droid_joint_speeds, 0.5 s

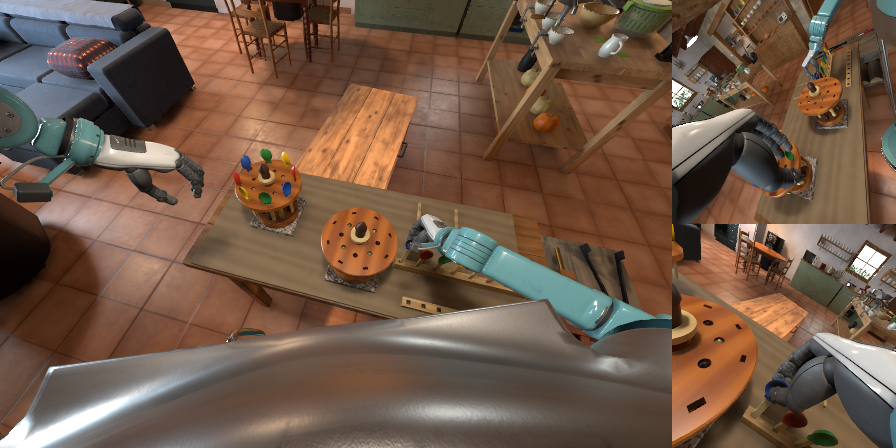R joints -3 50 -34 120 4 -58 80, 364 -260 196, 9 23 -97, 94 -35 0, 5, tips 15 33 124, 21 54 125, 4 53 125. L joints 44 60 -34 112 91 -76 -28, 407 249 425, 0 0 -100, -39 92 0, 28, tips 15 -25 125, 22 -68 126, 4 -68 125. Torso joints 520. Base. Camera 86 -8 782, 52 -7 -85, -13 -99 0

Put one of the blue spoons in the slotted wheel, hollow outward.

[0.48, 0.56, 0.01, 0.42, 1.03, 0.07, -0.65, 1.00, 0.000, 0.000, 0.000, 0.000, 0.000, 0.000, 0.000, 0.000, 0.000, 0.00, 0.00, 0.00, 0.00, 0.00, 0.00, 0.00, 0.71, 0.000, 0.000, 0.000, 0.000, 0.000, 0.000, 0.000, 0.000, 0.000, -0.002, 0.000, 0.000, 0.000]
